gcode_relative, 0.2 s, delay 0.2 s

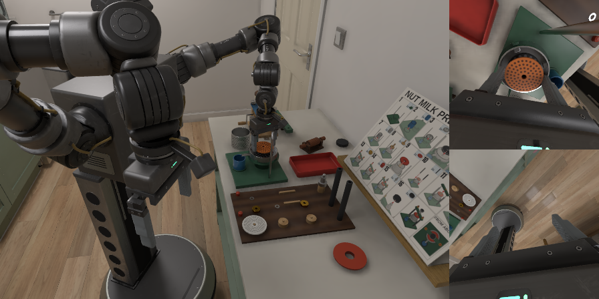R 422 -388 398, 0 0 -100, 0 -100 0, 110. L 416 285 112, 0 0 -100, -67 -74 0, 76. Base. Camera 647 -684 768, -31 76 -56, 93 37 -2

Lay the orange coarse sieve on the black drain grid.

T2 G91 G1 X-0.1 Y-0.9 Z-4.5 A0.0 B0.0 C0.0 S72.3
